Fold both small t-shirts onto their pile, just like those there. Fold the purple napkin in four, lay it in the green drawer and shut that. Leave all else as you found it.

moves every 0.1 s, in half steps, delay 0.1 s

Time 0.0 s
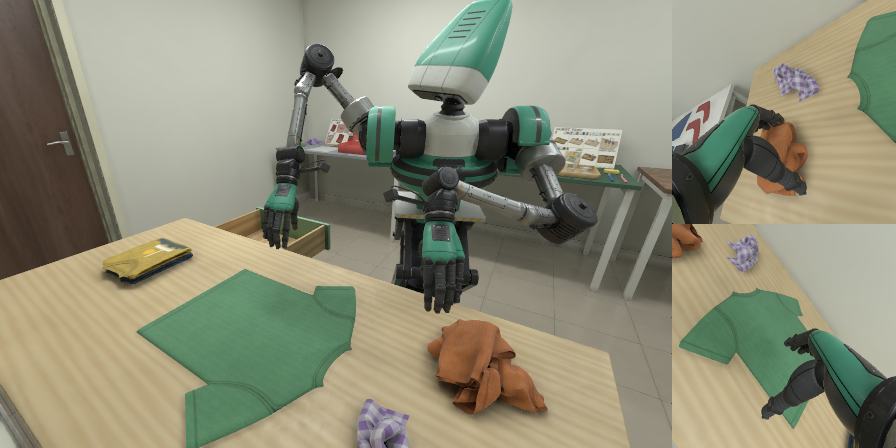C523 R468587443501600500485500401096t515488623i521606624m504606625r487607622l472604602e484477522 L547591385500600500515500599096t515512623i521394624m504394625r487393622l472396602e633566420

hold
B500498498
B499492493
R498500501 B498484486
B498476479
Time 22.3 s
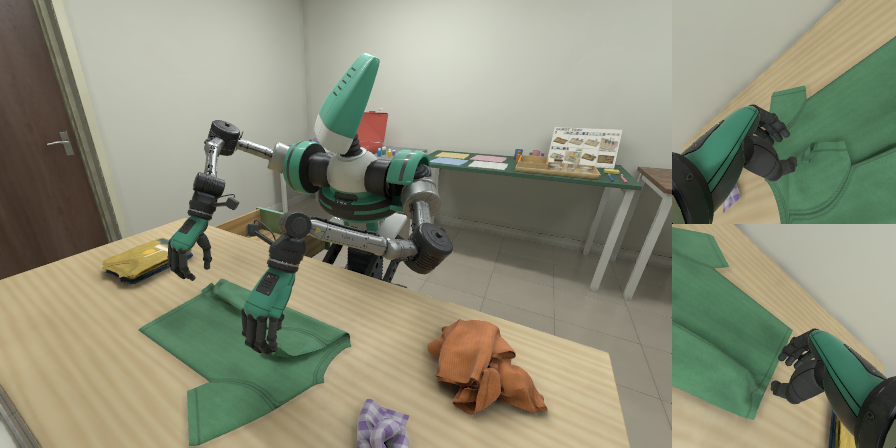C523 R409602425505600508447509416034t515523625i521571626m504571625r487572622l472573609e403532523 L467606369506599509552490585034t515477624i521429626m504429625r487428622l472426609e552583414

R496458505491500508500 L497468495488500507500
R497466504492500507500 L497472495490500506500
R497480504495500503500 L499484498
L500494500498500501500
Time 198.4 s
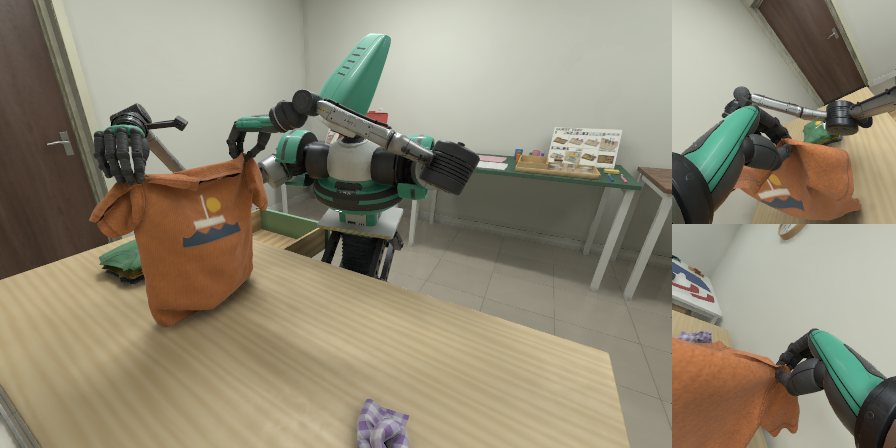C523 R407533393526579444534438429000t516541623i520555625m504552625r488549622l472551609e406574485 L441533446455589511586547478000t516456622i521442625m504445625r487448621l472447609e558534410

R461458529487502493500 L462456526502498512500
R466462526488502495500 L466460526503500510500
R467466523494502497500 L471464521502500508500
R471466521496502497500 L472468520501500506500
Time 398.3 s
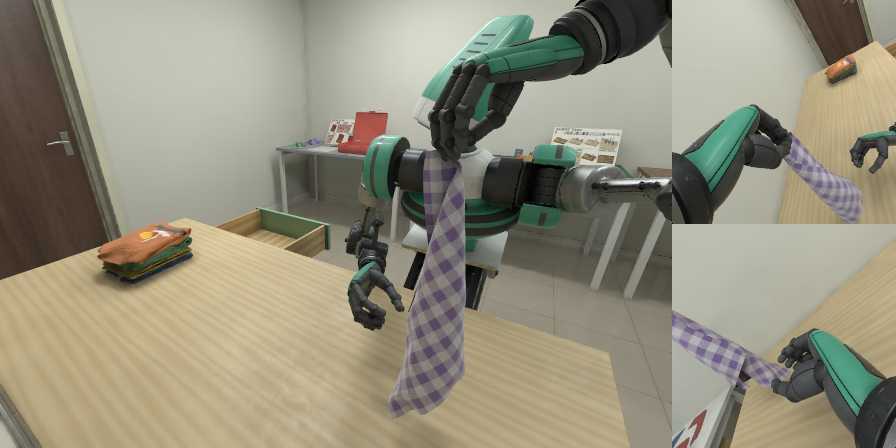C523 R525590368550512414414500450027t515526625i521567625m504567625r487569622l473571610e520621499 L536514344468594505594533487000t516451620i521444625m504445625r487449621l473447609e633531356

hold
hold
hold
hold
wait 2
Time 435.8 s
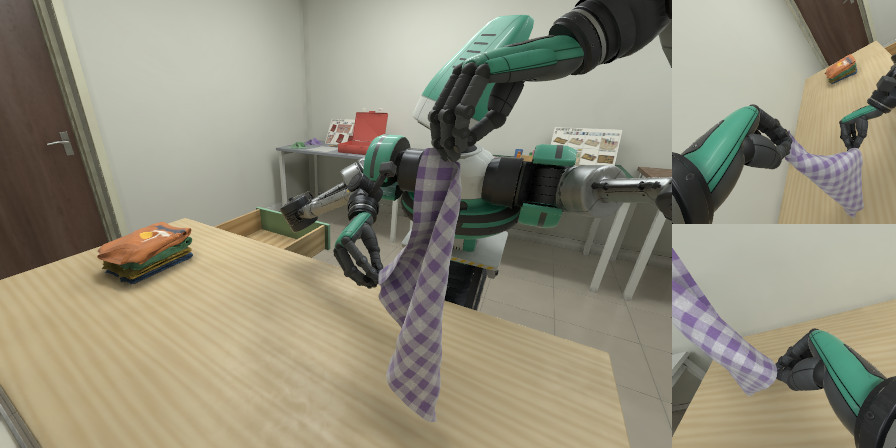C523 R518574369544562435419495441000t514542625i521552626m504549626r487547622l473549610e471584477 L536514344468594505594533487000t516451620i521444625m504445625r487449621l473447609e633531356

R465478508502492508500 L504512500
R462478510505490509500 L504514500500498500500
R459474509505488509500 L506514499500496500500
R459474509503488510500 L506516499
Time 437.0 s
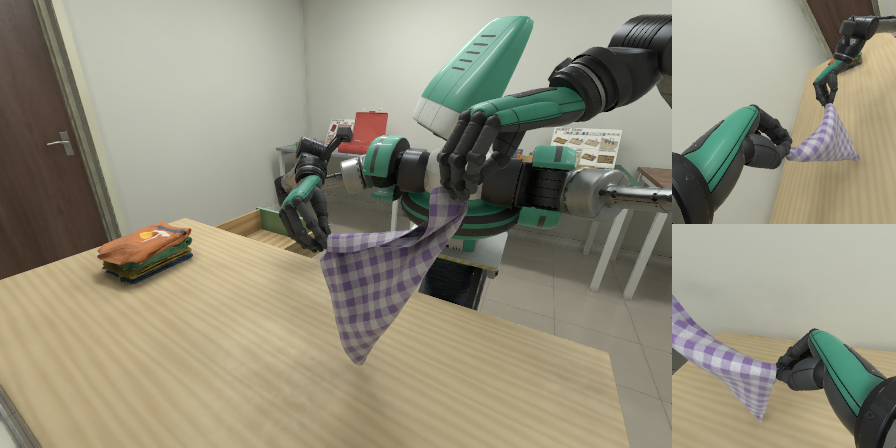C523 R494558374542578453440485422000t514543624i521552626m504550626r487547622l473549610e464568486 L539526343468595502594532493000t516451620i521444625m504445625r487449621l473447609e643537356

R476472502503492517500 L510526501500494500500
R477470499503492517500 L507526501500494500500
R479470500503492517500 L507526501500494500500
R483472498502492515500 L508526502502494499500
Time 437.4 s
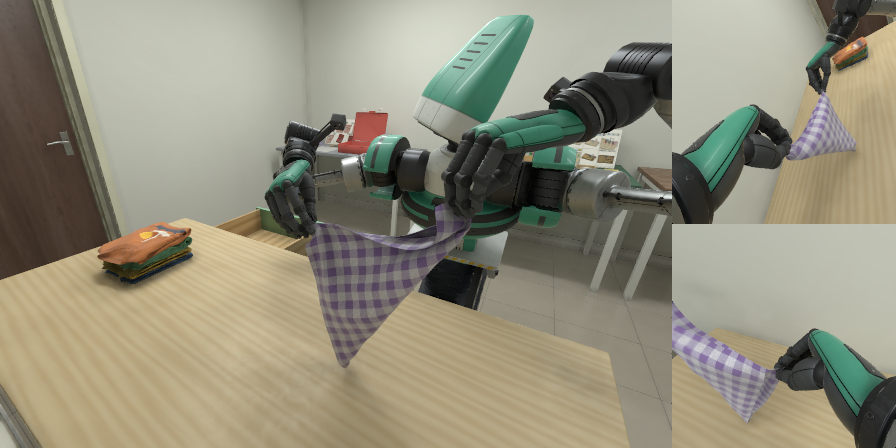C523 R488552375534584458448480417000t514543624i521552626m504549626r487547622l473549610e463564484 L541532343468595500595532498000t516451620i521444625m504445625r487449621l473447609e647539357

R486474499501492513500 L510524501500494500500
R488476500501494513500 L507522501500496500500
R490478499501494513500 L507520501500496500500
R491480496501494513500 L505520502500496500500
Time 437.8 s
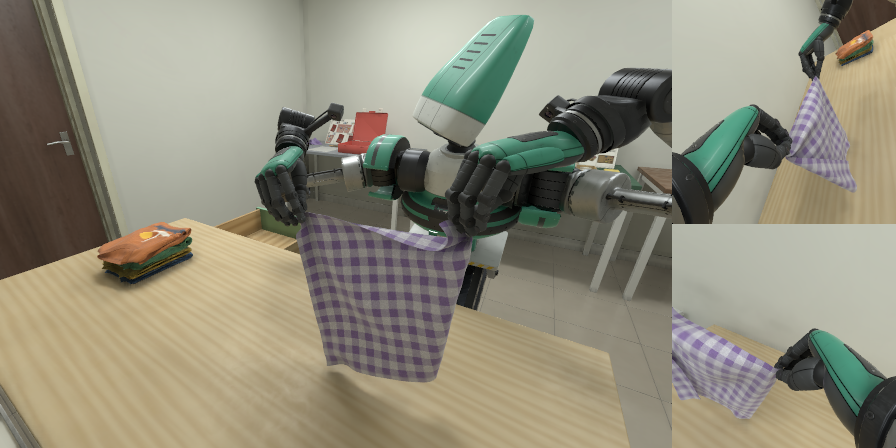C523 R485546374527588461455475414000t514543624i521552626m504549626r487547622l473549610e463561481 L543537343468595499595532502000t516451620i521444625m504445625r487449621l473447609e651542358

R494482497501494511500 L505518502500496500500
R496486497500496509500 L505514502500496500500
hold
R500498500501500502500
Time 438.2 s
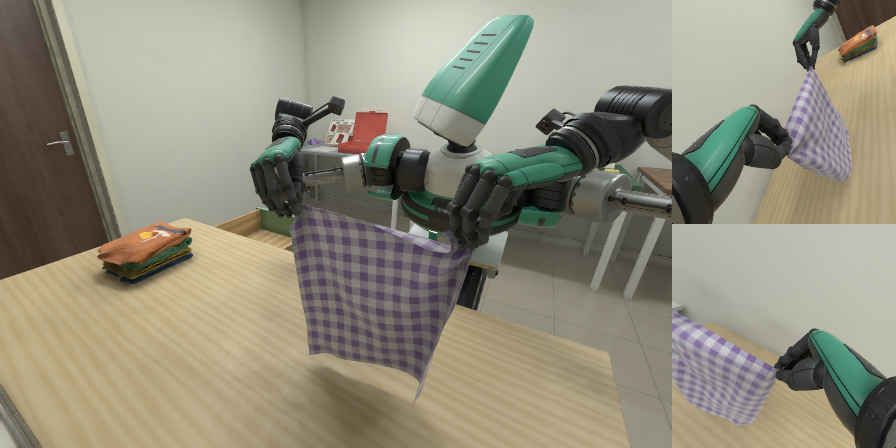C523 R483543374522590462461472412000t514543624i521552626m504549626r487547622l473549610e463559478 L544541343468595498595532505000t516451620i521444625m504445625r487449621l473447609e654543358

hold
hold
hold
R501498502
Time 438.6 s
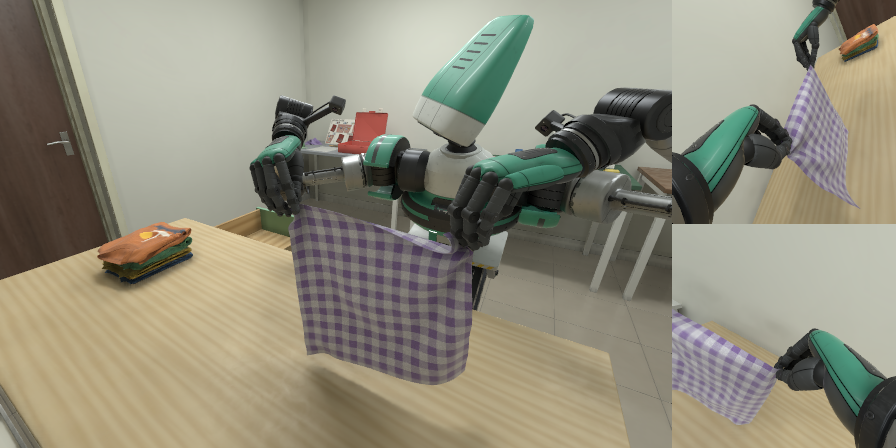C523 R483543374521590463461473412000t514543624i521552626m504549626r487547622l473549610e463559478 L544542343468595498595532505000t516451620i521444625m504445625r487449621l473447609e654543359

hold
hold
hold
hold
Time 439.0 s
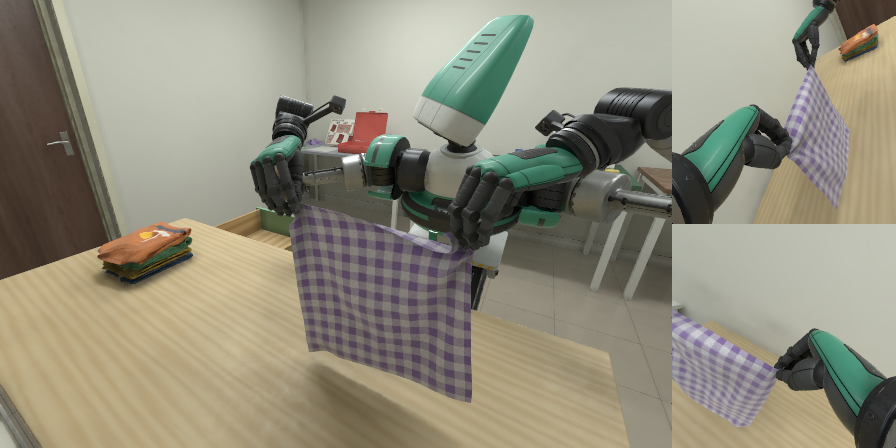C523 R483543374521590463461473412000t514543624i521552626m504549626r487547622l473549610e463559478 L544541343468595498595532505000t516451620i521444625m504445625r487449621l473447609e654543359

hold
hold
hold
hold
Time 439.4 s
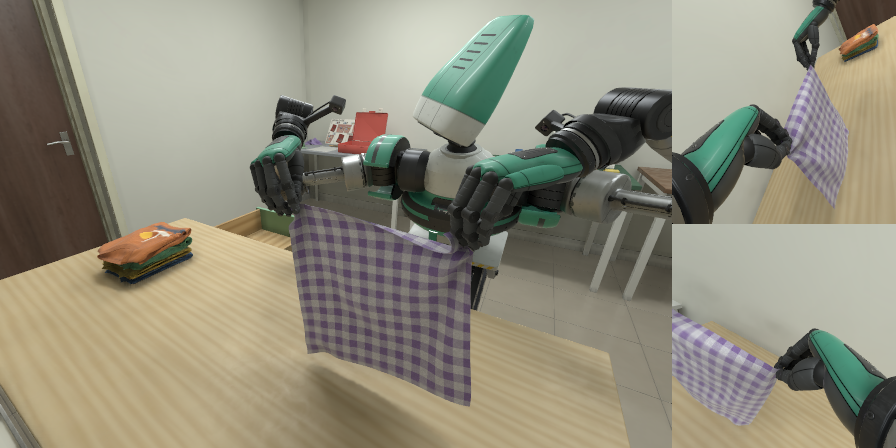C523 R483543374521590463461473412000t514543624i521552626m504549626r487547622l473549610e463559478 L544541343468595498595532505000t516451620i521444625m504445625r487449621l473447609e654543359

hold
hold
hold
hold
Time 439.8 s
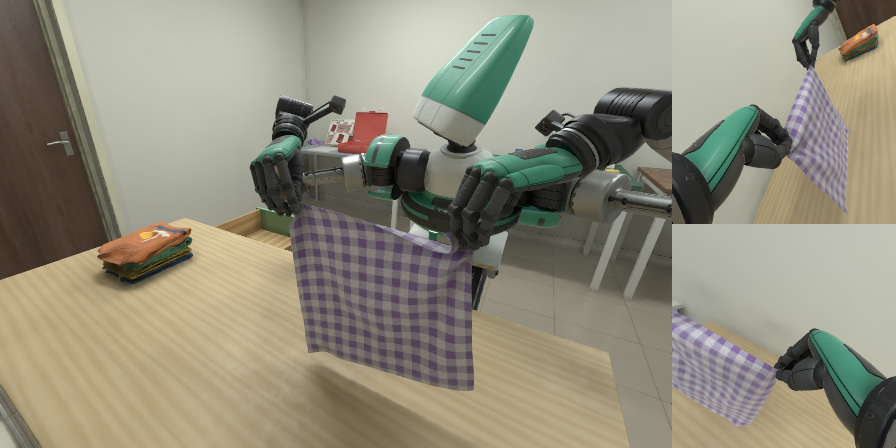C523 R483543374521590463461473412000t514543624i521552626m504549626r487547622l473549610e463559478 L544541343468595498595532505000t516451620i521444625m504445625r487449621l473447609e654543359

hold
hold
hold
hold
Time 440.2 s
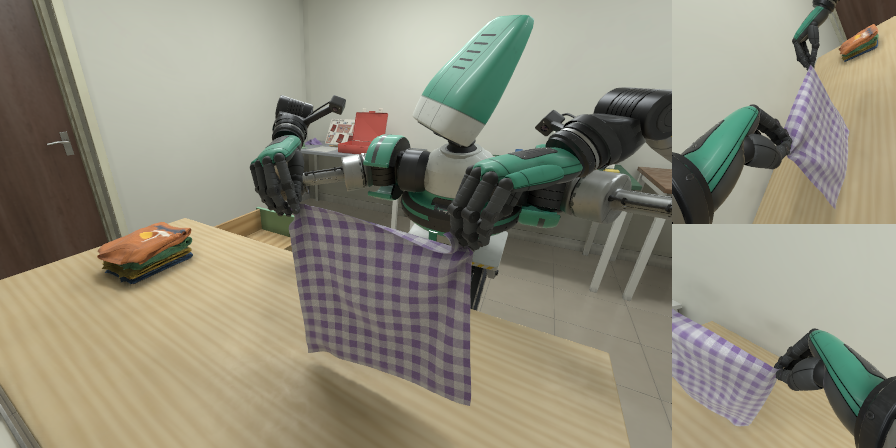C523 R483543374521590463461473412000t514543624i521552626m504549626r487547622l473549610e463559478 L544541343468595498595532505000t516451620i521444625m504445625r487449621l473447609e654543359

hold
hold
hold
hold
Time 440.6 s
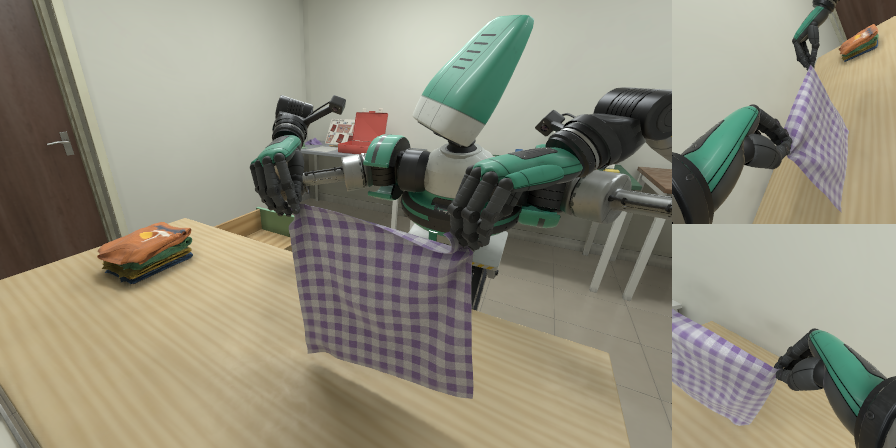C523 R483543374521590463461473412000t514543624i521552626m504549626r487547622l473549610e463559478 L544541343468595498595532505000t516451620i521444625m504445625r487449621l473447609e654543359

hold
hold
hold
hold
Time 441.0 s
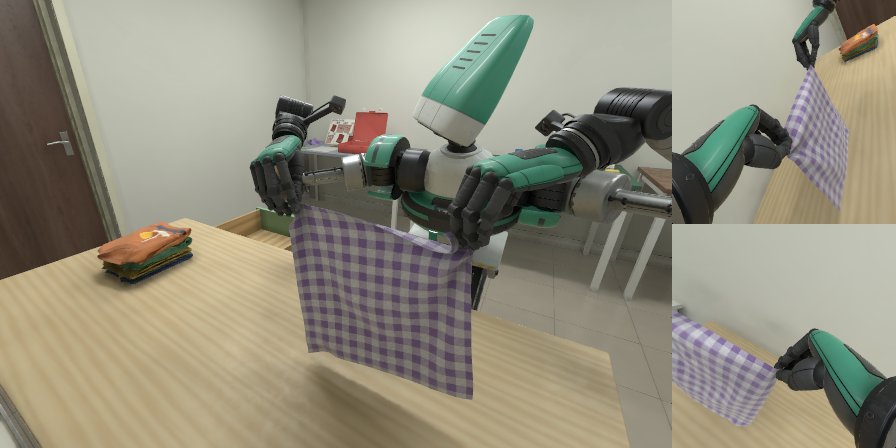C523 R483543374521590463461473412000t514543624i521552626m504549626r487547622l473549610e463559478 L544541343468595498595532505000t516451620i521444625m504445625r487449621l473447609e654543359

hold
hold
R494498490499502503500 L493504488497498499500
R488498479498502505500 L485508474496498500500
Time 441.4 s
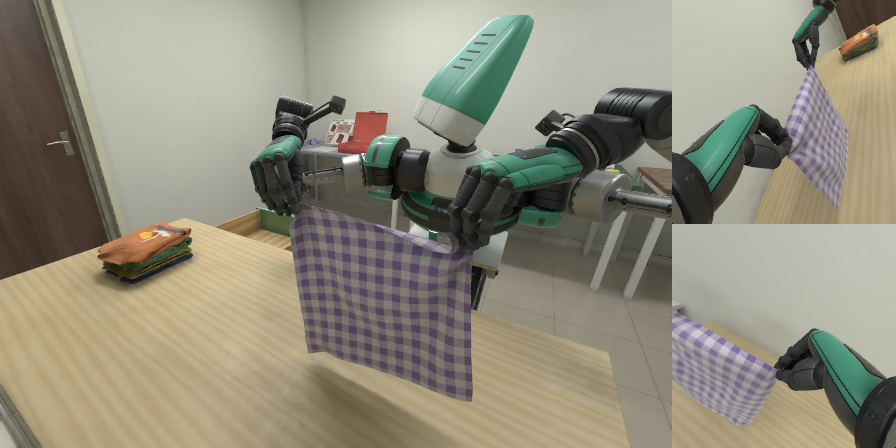C523 R483543374521590462461472412000t514543624i521552626m504549626r487547622l473549610e463559478 L544541343468595498595532505000t516451620i521444625m504445625r487449621l473447609e654543359

R487498473499504507500 L480510465493498499500
R483498470499504507500 L479512463492496498500e484492495
R483498470499504507500 L481512462490496499500e484494495
R483496470500506509500 L479512463489496501500
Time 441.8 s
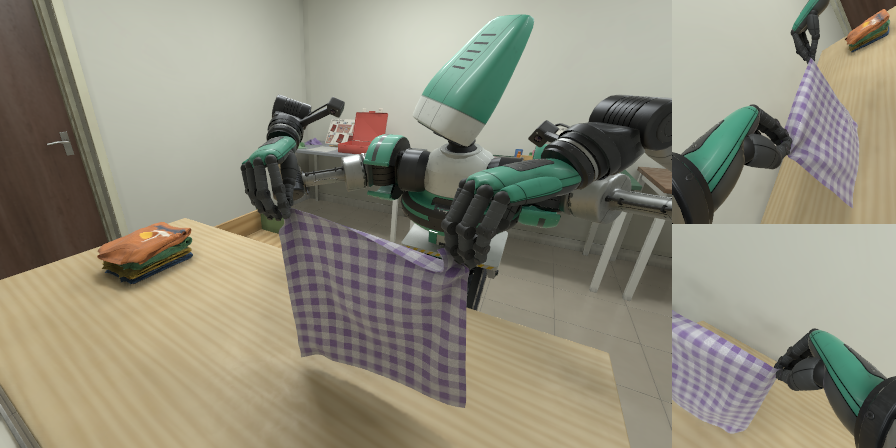C523 R479542367515591462460470413000t514543624i521552626m504549626r487547622l473549610e463558473 L540544335469595492595531506000t516451620i521444625m504445625r487449621l473447609e651543357

R485500469499506510500 L478516462490496499500
R484500468499506510500 L477516460490496499500
R481500467498506508500 L477516460489496501500
R481500467498504508500 L478518462489496501500
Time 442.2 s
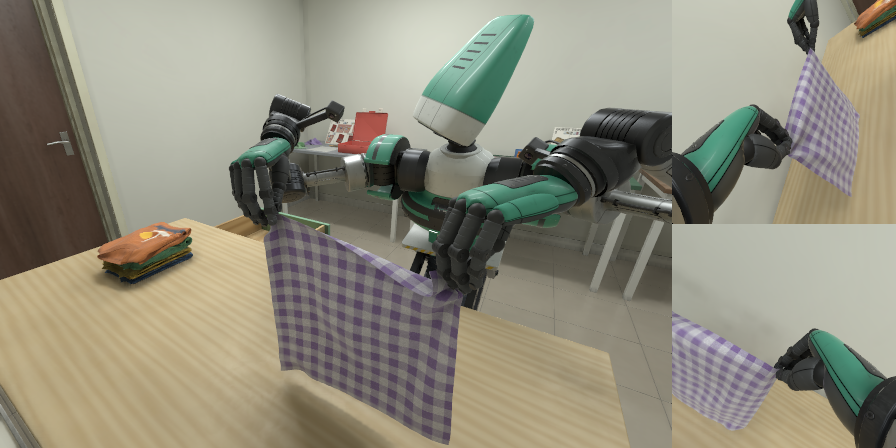C523 R475542360507592461459467415000t514543624i521552626m504549626r487547622l473549610e464557468 L535547326470594485595531506000t516451620i521444625m504445625r487449621l473447609e646544356

R479506466497502506500 L477520458492498502500
R477512463495502503500 L473524456493500504500
R477518463495502503500 L476526456493500504500
R479522466493500504500 L478524462493500504500e482506496
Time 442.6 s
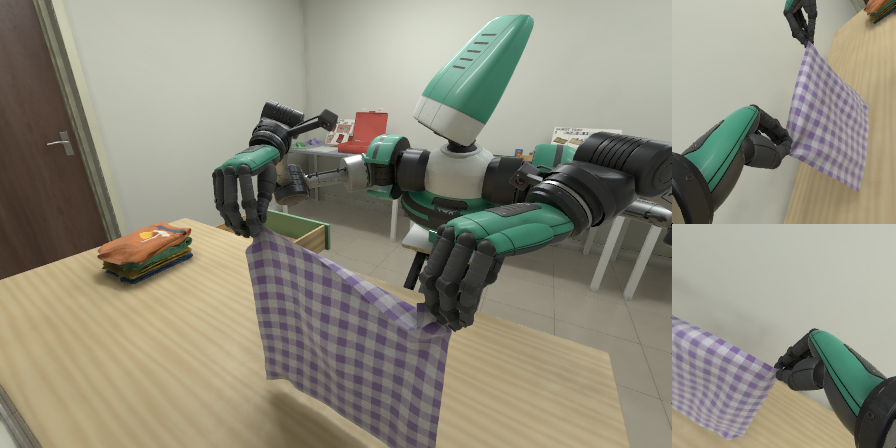C523 R471544352503591459458464417000t514543624i521552626m504549626r487547622l473549610e466557463 L529552317468592479594533505000t516451620i521444625m504445625r487449621l473447609e640546355

R487522477 L485524474495500503500
R494520490497500502500 L493522488495500503500
R502518503 L502522503
R510518517500500500500e494504522 L511518515
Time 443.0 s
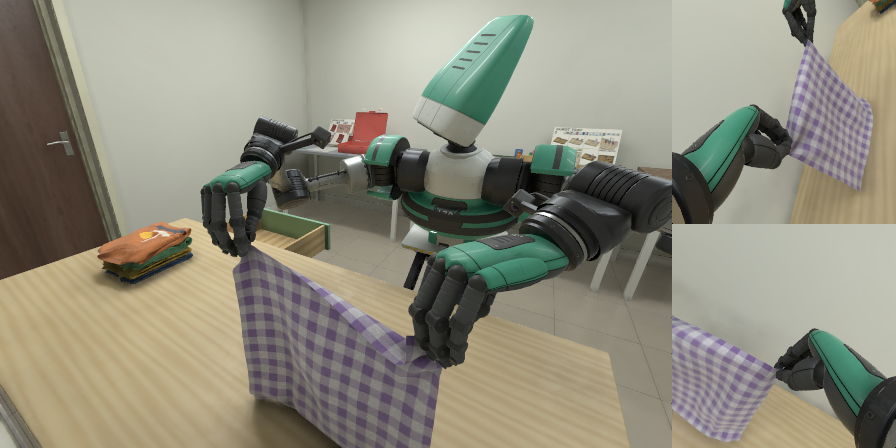C523 R468549348502590456459460418000t514543624i521552626m504549626r487547622l473549610e467560461 L526558312467591476594535503000t516451620i521444625m504445625r487449621l473447609e638548354

R518518529502500499500 L517518527502498499500
R522516536503500498500 L521518534
R523518537505500497500 L522516536503500498500
R523516537505500497500 L522514536
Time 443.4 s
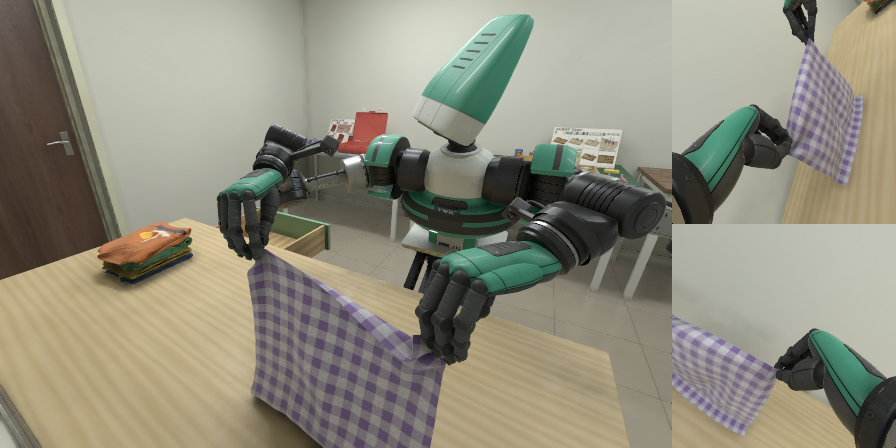C523 R472553354503590457459462417000t514543624i521552626m504549626r487547622l473549610e465562467 L530562317467591476594535505000t516451620i521444625m504445625r487449621l473447609e643549355

R524512539505500497500 L523514537505500497500
R526512543507500496500 L524512539505500497500
R527510544509500495500 L524510539505502497500
R527512544509500495500 L527512540505502497500
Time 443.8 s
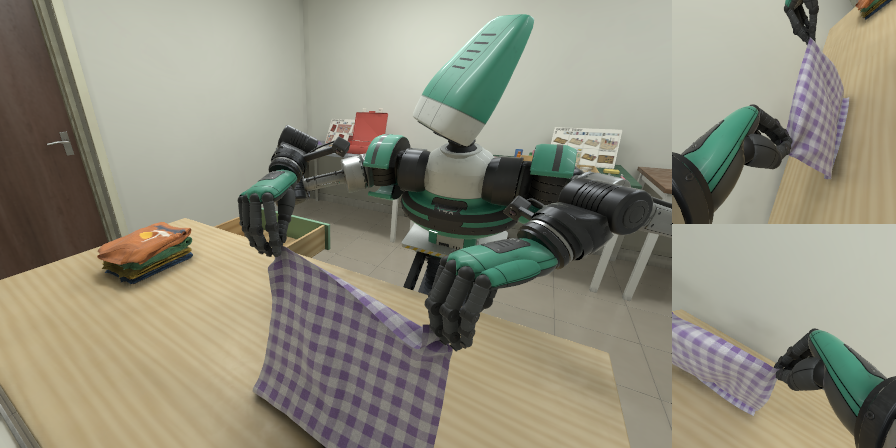C523 R477556363505592461458467416000t514543624i521552626m504549626r487547622l473549610e464563473 L535565326469593479594533506000t516451620i521444625m504445625r487449621l473447609e650550357

R529514543507498496500 L527514540507500496500
R529518543508498493500 L524518539507500496500
R526522543509500495500 L524522539507500496500e527496512
R525526541509500495500 L524526539506500494500
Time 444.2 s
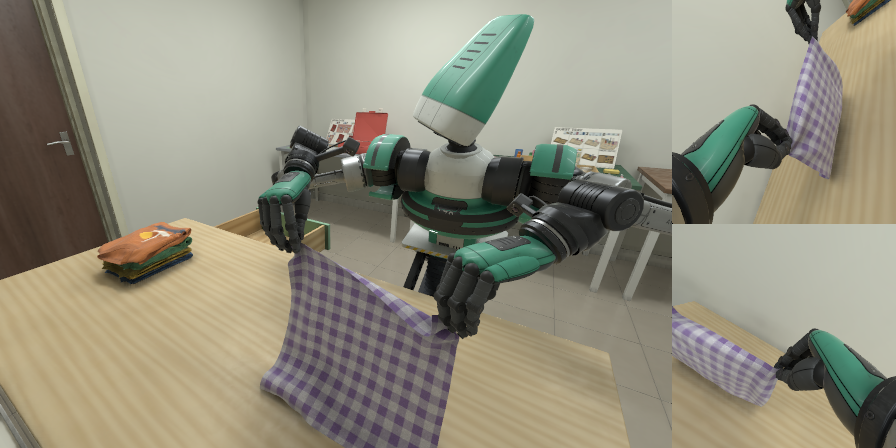C523 R484560373508594466457473414000t514543624i521552626m504549626r487547622l473549610e463563480 L541569334471594483595531507000t516451620i521444625m504445625r487449621l473447609e657551359

R525530541509500495500 L523526537507500496500
R524530539509500495500e498494533 L523530537507500496500
R522530536509500495500 L521528534507500496500
R520528532510498494500 L520528532506500494500
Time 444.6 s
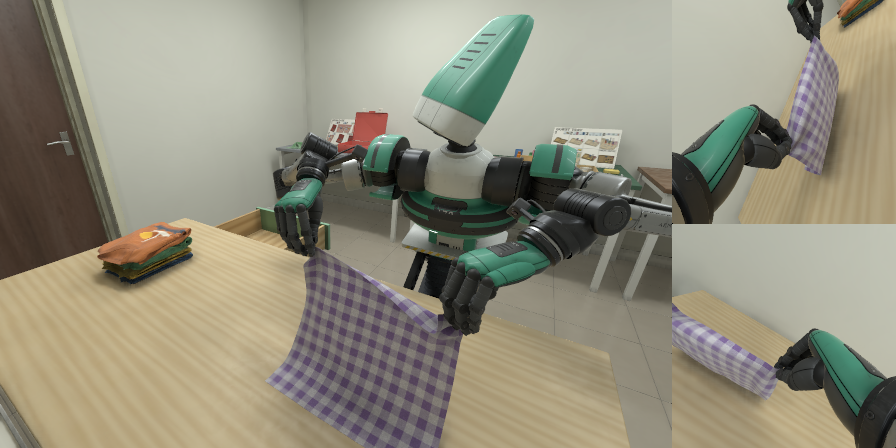C523 R489567382511595472456479413000t514543624i521552626m504549626r487547622l473549610e463563487 L546575343474596487596528508000t516451620i521444625m504445625r487449621l473447609e663551362

R519528530509498492500 L519528530506502494500
R519530530509500495500 L518528529507502496500
R518528529509500495500 L517526527507500496500
R516526525509500495500 L516526525507500496500
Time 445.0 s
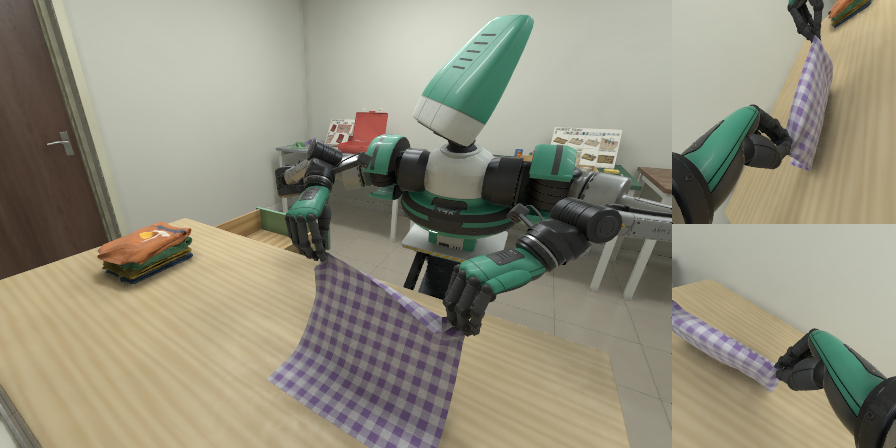C523 R493573389515596478455487412000t514543624i521552626m504549626r487547622l473549610e463563493 L550581349476597492597524509000t516451620i521444625m504445625r487449621l473447609e667552365

R513524523509500495500 L513524523505500497500
R513526523509500495500 L511522519505500497500
R512524521507500496500 L511520519505500497500
R511520519505500497500 L512518516503500498500
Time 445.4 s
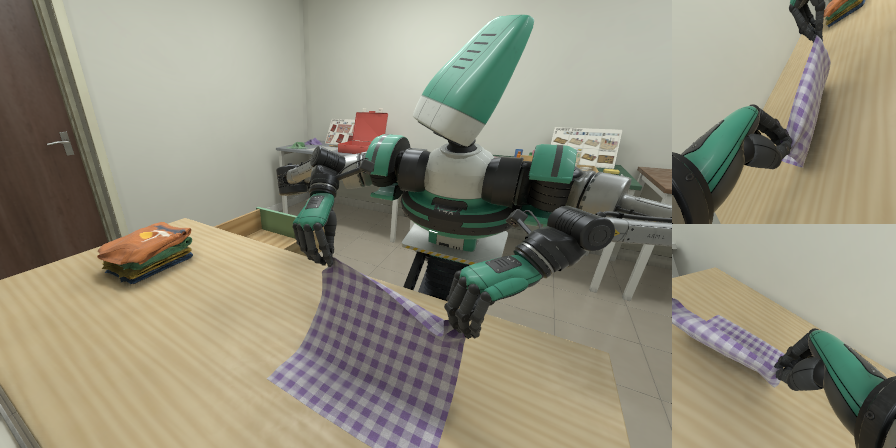C523 R496579394519597484455494411000t514543624i521552626m504550626r487547622l473549610e463563497 L553586354479598496597521510000t516451620i521444625m504445625r487449621l473447609e670553366

R512520516505500497500 L511518515503500498500
R511518515507500496500 L508518514503500498500
R510518513507500496500 L507516512503500496500
R507516512505498497500 L506514510503500496500
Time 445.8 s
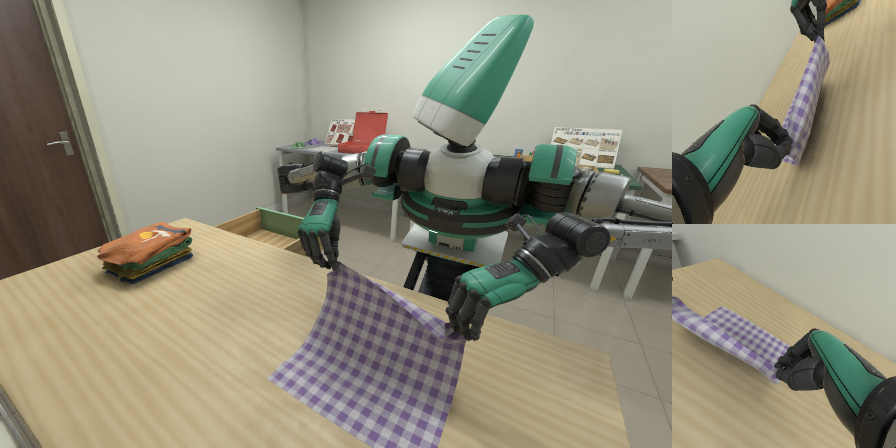C523 R499583397521597488454499411000t514543624i521552626m504550626r487547622l473549610e464562499 L555590357480598498597520511000t516451620i521444625m504445625r487449621l473447609e672554368

R506514510503498498500 L508514509503500498500
R505512509503500498500 L507512508503500498500
hold
R501502502
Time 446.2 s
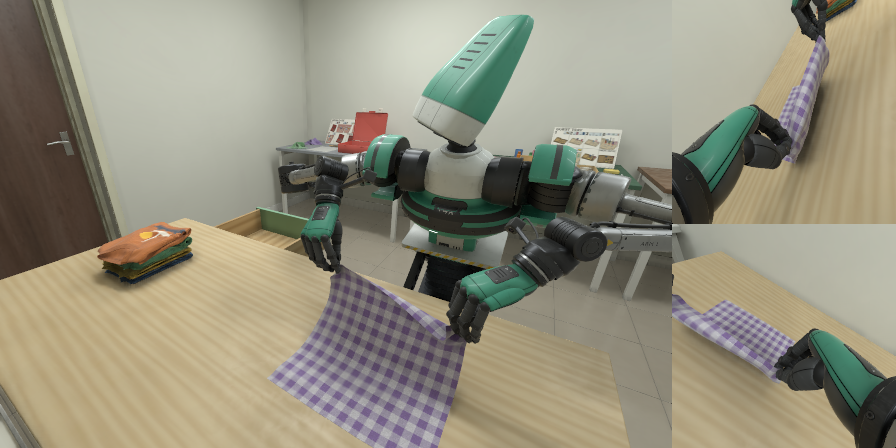C523 R500586400523597491455502411000t514543624i521553626m504550626r487547622l473549610e464562501 L556593359482598500598518511000t516451620i521444625m504445625r487449621l473447609e672554369

hold
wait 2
R497504499 L500506500
R495510496502500499500 L499512498
R493514492 L498514497
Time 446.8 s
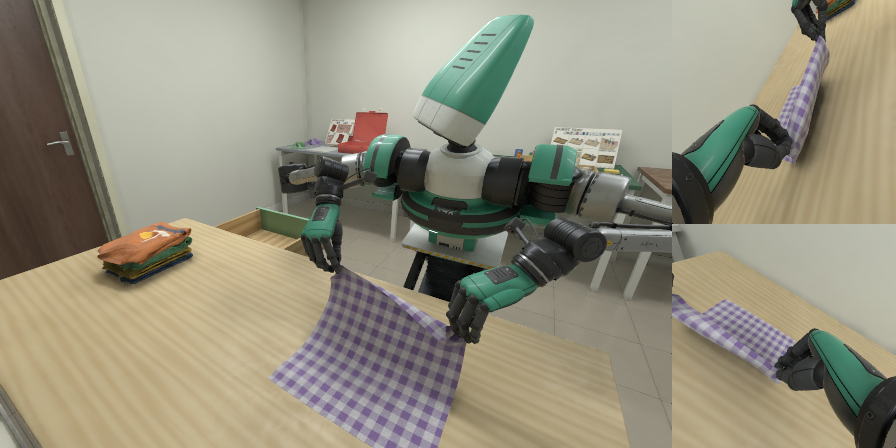C523 R500587400523597491455502411000t514543624i521553626m504550626r487547622l473549610e464562501 L556594359482598500598518511000t516451620i521444625m504445625r487449621l473447609e672554368

R491516491502500499500 L497514495502500499500
R490518490 L496516493
R488518486501500497500 L495516491502500499500
R486518483503500496500 L492516491
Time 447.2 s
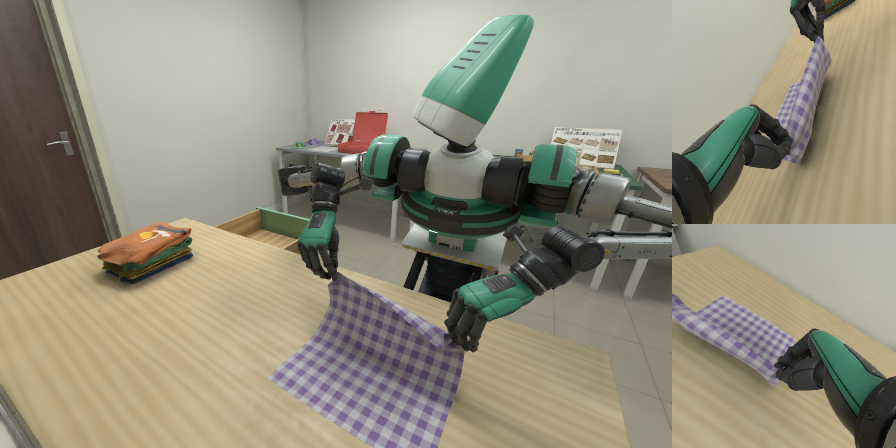C523 R498590398524597492455504411000t514543624i521553626m504550626r487547622l473549610e464564500 L556597358483598501598517511000t516451620i521444625m504445625r487449621l473447609e671555368

R484516479503500498500 L490516487502500499500
R479516475503500498500 L489514481502500499500
R477516472503500498500 L486512476503500498500e481500487
R474516466505500497500 L482512471
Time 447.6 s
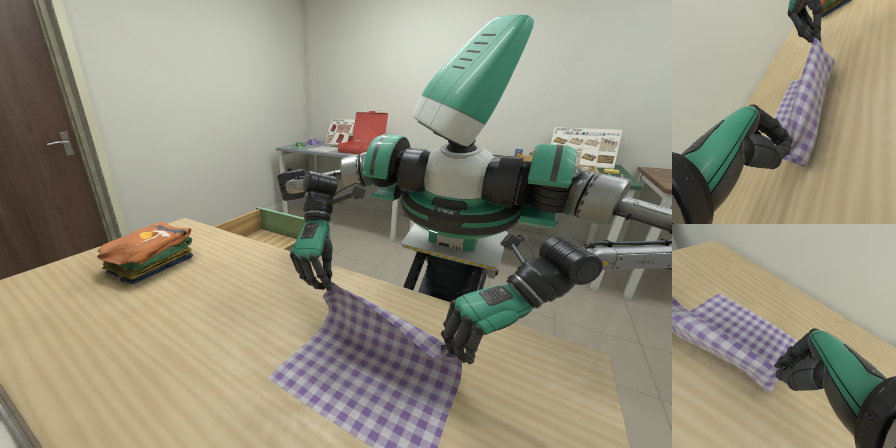C523 R495594393526596495455507411000t514543624i521553626m504550626r487547622l473549610e464567496 L554601355483599503598516511000t516451620i521444625m504445625r487449621l473447609e669557366

R471518461505502497500 L480512468502500499500
R469522458503502498500 L479516466503500498500
R466524455503500498500 L478518462503500498500
R465526453503500498500e503510457 L478520462503500498500
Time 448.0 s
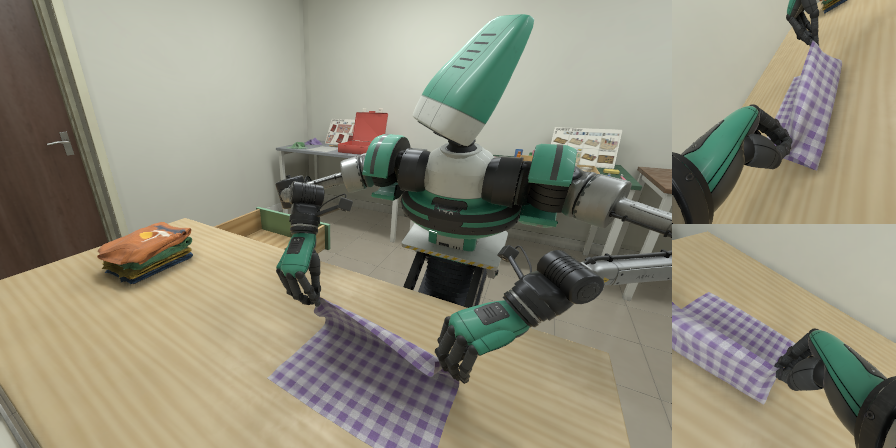C523 R489598385528596498455511411000t514543624i521553626m504550626r487547622l473549610e465571489 L549604348485599505598514512000t516451620i521444625m504445625r487449621l473447609e663558363

R466526452505500497500e504508454 L478520462503500498500
R469528453 L478520464
R471530457503502498500 L479520466502498499500
R473530460503502498500 L482522469501498497500
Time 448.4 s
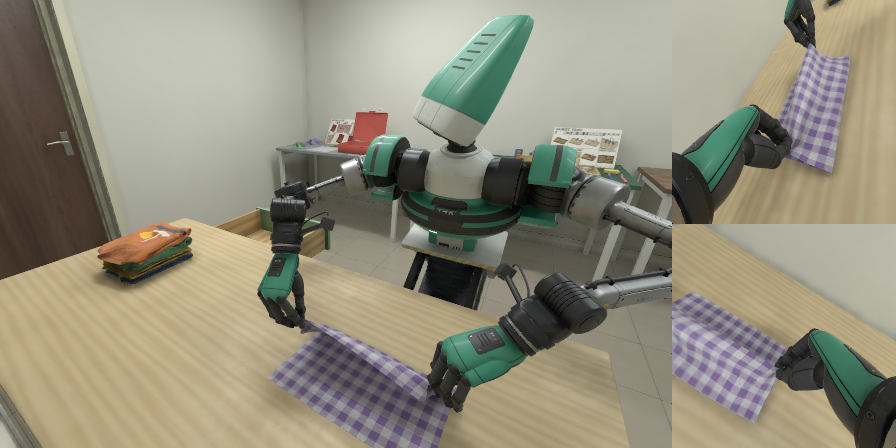C523 R482604375530595502456516412000t514543624i521553626m504550626r487547622l473549610e466573479 L545608340486599508599513512000t517451620i521444625m504445625r487449621l473447609e656561360

R475528464503500498500 L484520472501500497500
R479526471503500498500 L487518477502500499500
R485522477 L490516483
R488520484502500499500 L492514486500500500500e485500494
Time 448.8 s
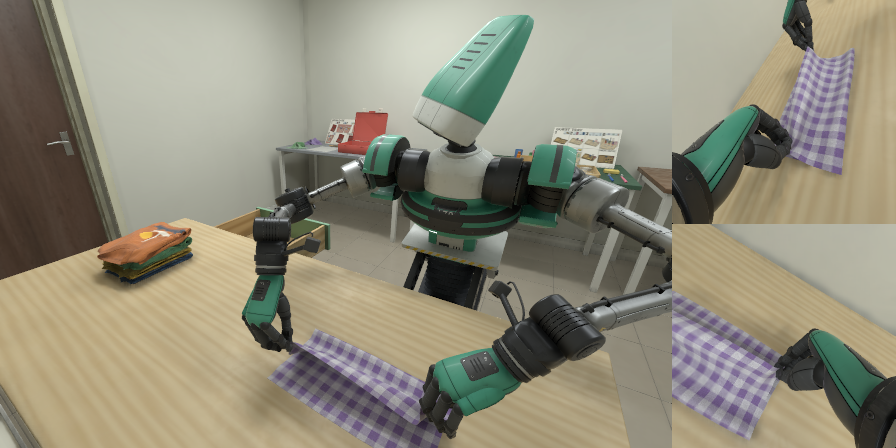C523 R476611367532594505456520412000t514543624i521553626m504550626r487547622l473549610e468576470 L541613334488599510599511512000t517451620i521444625m504445625r487449621l473447609e650563358

R490516487 L492510491
R493514488 L494508490
R494510490500502500500 L496508493
R497510495 L497506495
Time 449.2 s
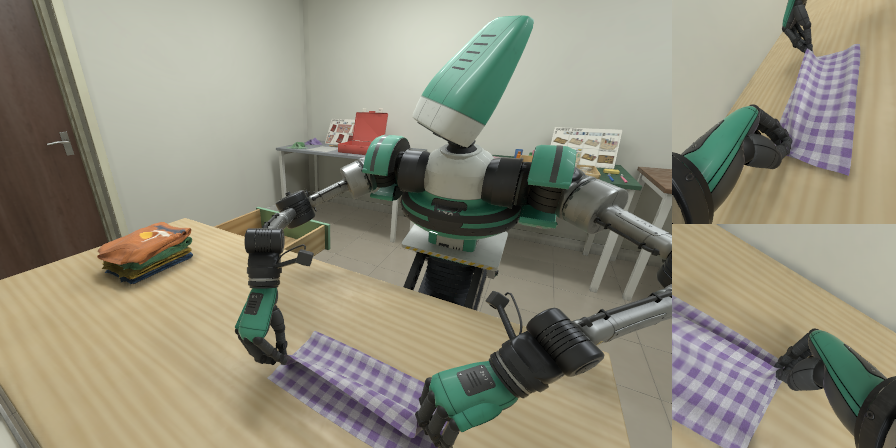C523 R474615363533594506457521412000t514543624i521553626m504550626r487547622l473549610e469577467 L539616331488599510599511512000t517451620i521444625m504445625r487449621l473447609e647564357

R498508497500500500500 L499504498
L500502500
hold
hold
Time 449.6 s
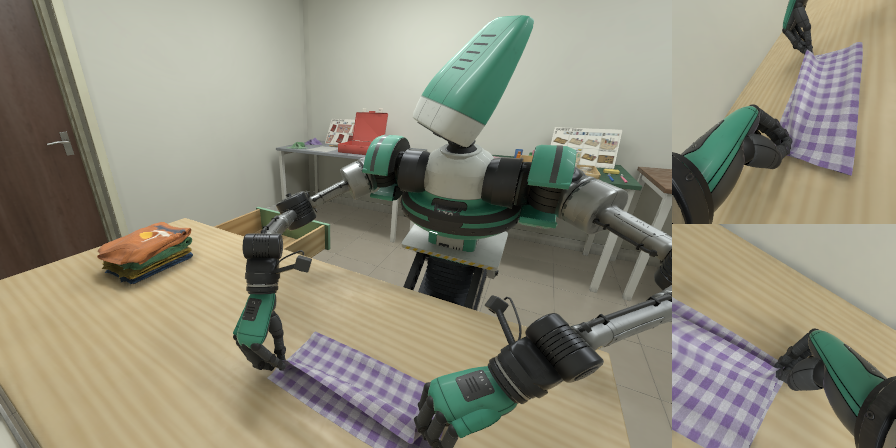C523 R474616362533594507456522413000t514543624i521553626m504550626r487547622l473549610e470577465 L539617331488599510599511512000t517451620i521444625m504445625r487449621l473447609e646564357

R497502499504500503500 L499502498
R496504497505500504500 L497504499
R495506496506500506500 L496508497498500501500
R494508494507500508500 L496508497
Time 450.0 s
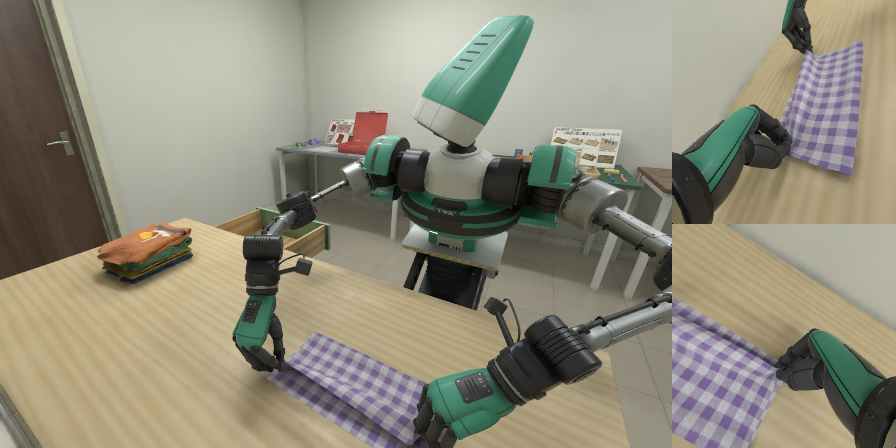C523 R473617362531595509456523413000t514543624i521553626m504550626r487547622l473549610e470577464 L538618330488599510599511512000t517451620i521444625m504445625r487449621l473447609e646564357

R496508493507500508500 L496508497498500501500
R497510495507500508500 L496508497
R497508495507500508500 L496508497498500501500
R495506496504500507500 L496506497497500502500
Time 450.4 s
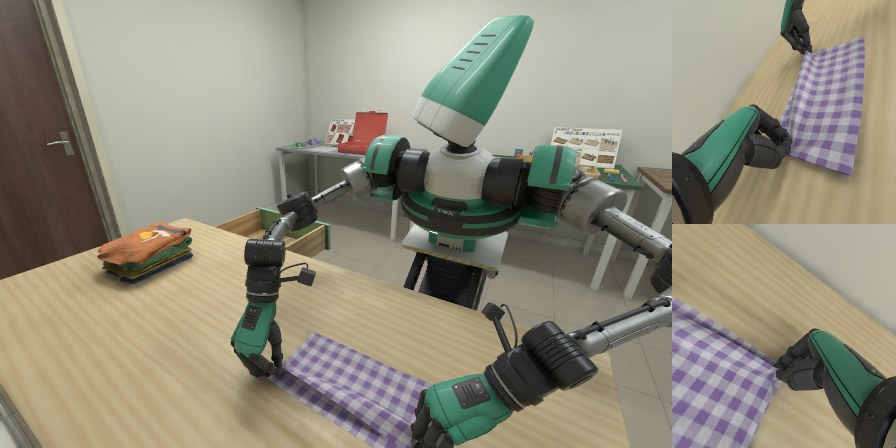C523 R472619361526596514454525414000t514543624i521553626m504550626r487547622l473549610e471577461 L537620330487599509599512512000t517451620i521444625m504445625r487449621l473447609e645565357

hold
R501502502501500502500
R501500502
hold
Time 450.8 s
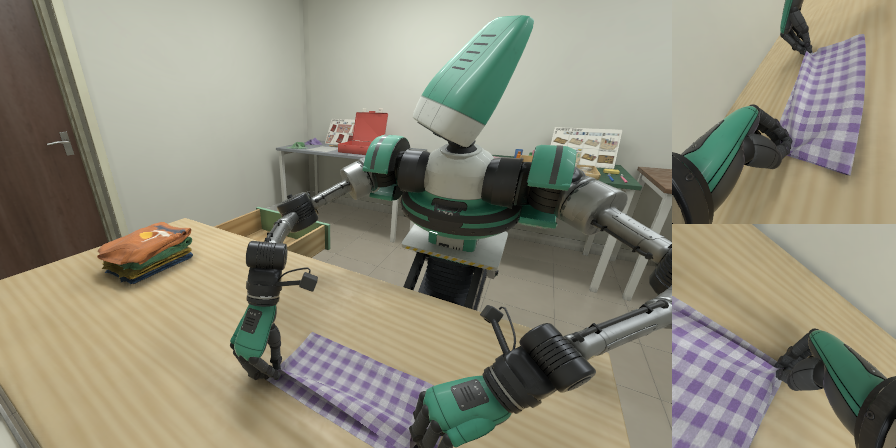C523 R471620360523596515454525415000t514543624i521553626m504550626r487547622l473549610e472576459 L537620329486599508598513512000t517451620i521444625m504445625r487449621l473447609e645566357

Lt500492497
R499498498t502509496i499492497m500498498r500502500l499502500 Lt500497499i500508497m500503499r500499500l500499500
R497498495t501503499i499496498m500501499r500504500l499505500 L499498498t499507502i500502499m500499500r500494500l499494500
R496498493t501492500i499505499m500509500r500508500l500510500 Lt499514504i500497500m500495500r500491500l500494500
R497498495t501496501i499500499m500504500r500505500l500505500 L499498498t498514504i500498500m500496500r500494500l500493500
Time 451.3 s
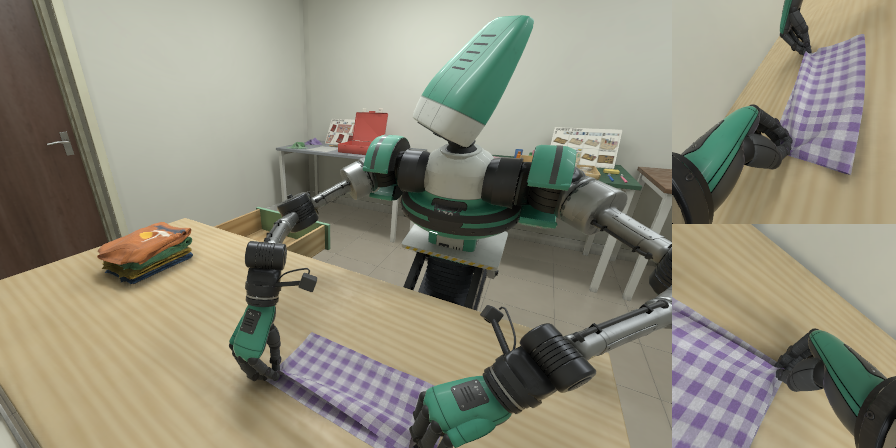C523 R471620360523596515454525415000t514543624i521554626m504551625r487550622l472553609e472576459 L537620329486599508598513512000t516454621i521443625m504444625r487445621l472444609e645566357

R497496495t501491501i500505499m500508500r500508500l500506500 L499498498t499513502i500494500m500493500r500493500l500493500
R497496495t500496500i500503500m500503500r500504500 L498496497t500505500i500497500m500498500r500497500l500496500
R497496495t500493500i500508500m500507500r500509500l500507500 Lt500506500i500494500m500494500r500494500l500494500
R494496494t500492500i500509500m500508500r500509500l500507500 L499496498m500496500
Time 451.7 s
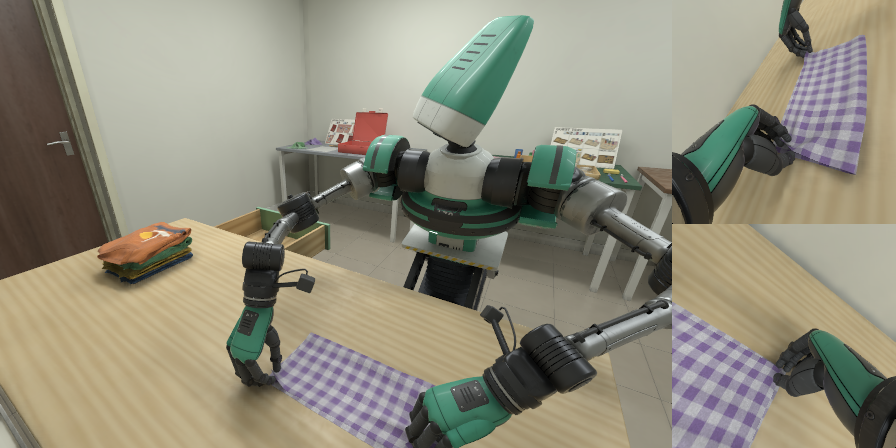C523 R470620358523596515454525415009t515535625i521558625m504559625r487558622l472560609e473576457 L537620329486599508598513512015t515468624i521439625m504438625r487438621l472436609e644566357

R492486491l500508500 L498488497
R491474489t500499500i500501500m500501500r500501500l500502500 L498476497t500502500i500498500m500498500r500498500l500498500
R496470493497494502500t500497500i500502500m500502500r500502500l500504500 L498470497499504498500
R501468497493486504500t500498500 L496470497498508497500t500503500i500498500m500498500r500498500l500497500
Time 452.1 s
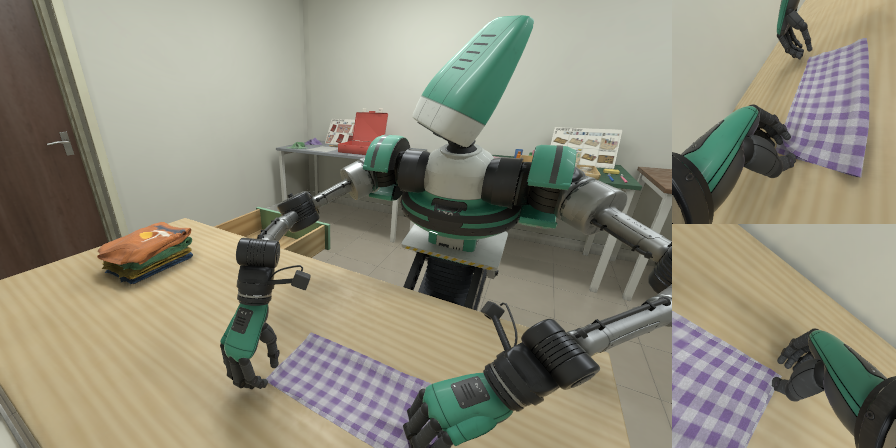C523 R469616356523596515454524415022t515529625i521565625m504565625r487566622l472567610e473574455 L536616328487599508599512512023t515472624i521434625m504434625r487434621l472432609e644565357

R504468500492478507500t500496500i500504500m500504500r500504500l501504500e491486512 L491470500495514496500i500497500m500498500r500497500l500497500
R510468501491472508500t500498500i500502500m500502500r500502500 L488470502495520496500t500503500m500498500
R516472505489470509500t500496500i500504500m500504500r500504500l500503500 L484472504494522494500t500503500i500497500m500497500r500497500l500497500
R523476508489472509500t500498500i500502500m500502500r500502500 L479476507493522492500m500497500
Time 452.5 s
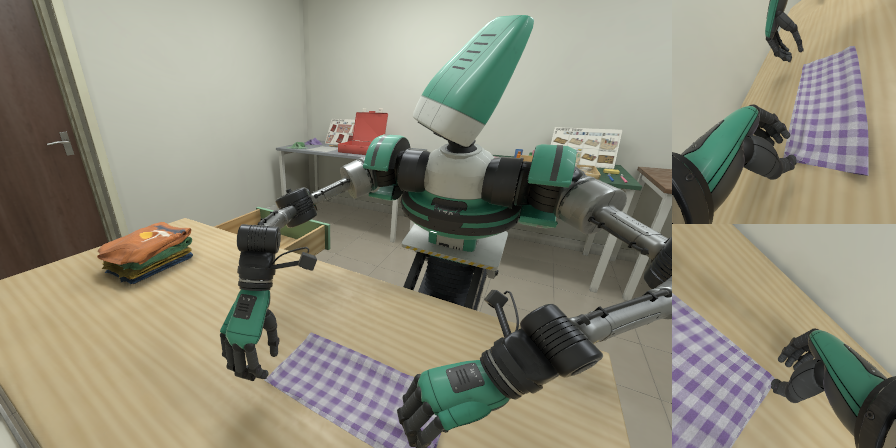C523 R470609356516598512469517406029t515525625i521569625m504569625r487569622l473571610e471572457 L534610328491599506600509500029t515475624i521431625m504432625r487431621l472429609e640563356

R530480508489474509500t500496500i500504500m500504500r500504500l500504500 L475476509493520495500t500504500i500496500m500496500r500496500l500496500
R533484514491476508500t500498500i500502500m500502500r500502500l500502500 L475480512493520495500i500497500r500498500
R534488515492478507500t500496500i500503500m500503500r500503500l500503500 L477488513495518496500t500504500i500497500m500497500r500497500l500497500
R529492516493482504500 L481492511495514496500i500498500
